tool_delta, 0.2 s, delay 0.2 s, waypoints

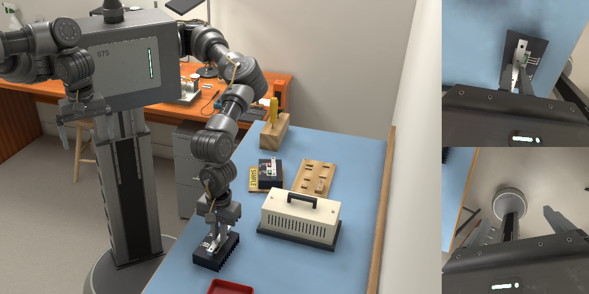R -364 633 1079, 0 100 0, -91 0 -42, 110. L -15 875 955, 0 100 0, -89 0 45, 13. Base. Camera 941, -1 52 85, 100 1 0

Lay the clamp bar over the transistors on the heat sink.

R500500500 L500500504500500500495 B500500500
